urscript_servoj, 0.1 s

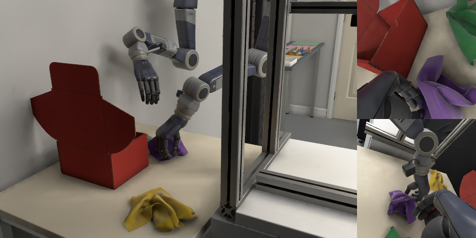R joints 18 6 -5 103 35 -93 -61, 415 -178 174, 0 0 -100, 57 82 0, 40, tips 15 19 125, 21 74 125, 4 74 126, -13 75 122, -28 76 109. L joints -35 27 17 52 6 -49 -26, 512 -43 25, -8 7 -99, -74 66 11, 8, tips 15 -36 124, 21 -58 126, 4 -58 125, -13 -59 122, -28 -61 109. Torso joints 742. Base. Camera 1452 559 549, -81 -49 -34, -51 86 -3
servoj([0.3195, 0.1078, -0.0822, 1.8051, 0.6053, -1.6294, -1.0696]) # right
rq_move(149) # right
set_thumb([0.015, 0.019, 0.125]) # right
set_index([0.021, 0.074, 0.125]) # right
set_middle([0.004, 0.074, 0.126]) # right
set_ring([-0.013, 0.075, 0.122]) # right
set_little([-0.028, 0.076, 0.109]) # right
servoj([-0.6104, 0.4704, 0.2932, 0.9084, 0.1058, -0.8636, -0.4618]) # left
rq_move(235) # left
set_thumb([0.015, -0.036, 0.124]) # left
set_index([0.021, -0.058, 0.126]) # left
set_middle([0.004, -0.058, 0.125]) # left
set_ring([-0.013, -0.059, 0.122]) # left
set_little([-0.028, -0.061, 0.109]) # left
set_torso([0.742])
set_base([0.000, 0.000, 0.0000])

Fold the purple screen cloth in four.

set_little([-0.027, 0.077, 0.109]) # right
servoj([-0.6099, 0.4728, 0.2928, 0.8958, 0.1059, -0.8537, -0.4628]) # left
set_thumb([0.015, -0.035, 0.124]) # left
set_index([0.021, -0.059, 0.125]) # left
set_little([-0.028, -0.062, 0.109]) # left
